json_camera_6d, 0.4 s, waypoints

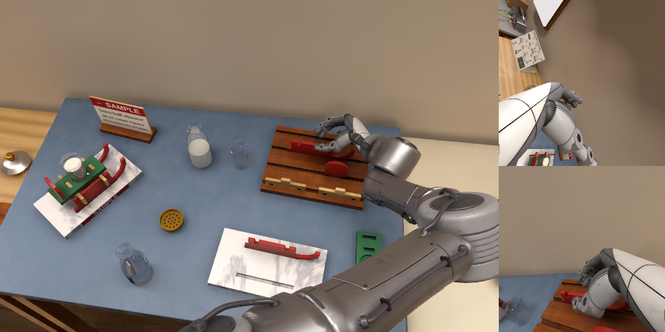R 177 -67 1110, -71 23 67, 24 -82 53, 28, tips 15 29 134, 26 72 135, 7 73 136, -11 44 71. L -665 -173 563, 74 -48 48, 65 33 -68, 104, tips 9 10 133, 25 -112 135, 6 -113 135, -11 -113 131. Camera 996, -5 -55 -83
{"right": {"position": [0.177, -0.067, 1.110], "rotation": [-0.664, -0.533, -0.525, 0.236, -0.816, 0.528], "gripper": 0.028, "thumb": [0.015, 0.029, 0.134], "index": [0.026, 0.072, 0.135], "middle": [0.007, 0.073, 0.136], "ring": [-0.011, 0.044, 0.071]}, "left": {"position": [-0.665, -0.173, 0.563], "rotation": [-0.169, -0.812, -0.558, 0.654, 0.331, -0.680], "gripper": 0.104, "thumb": [0.009, 0.010, 0.133], "index": [0.025, -0.112, 0.135], "middle": [0.006, -0.113, 0.135], "ring": [-0.011, -0.113, 0.131]}}

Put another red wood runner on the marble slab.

{"right": {"position": [0.182, -0.065, 1.130], "rotation": [-0.672, -0.532, -0.515, 0.239, -0.814, 0.529], "gripper": 0.028, "thumb": [0.015, 0.028, 0.134], "index": [0.026, 0.072, 0.135], "middle": [0.007, 0.073, 0.136], "ring": [-0.011, 0.044, 0.071]}, "left": {"position": [-0.665, -0.172, 0.562], "rotation": [-0.169, -0.811, -0.560, 0.653, 0.333, -0.680], "gripper": 0.104, "thumb": [0.009, 0.010, 0.133], "index": [0.025, -0.112, 0.135], "middle": [0.006, -0.113, 0.135], "ring": [-0.011, -0.113, 0.131]}}
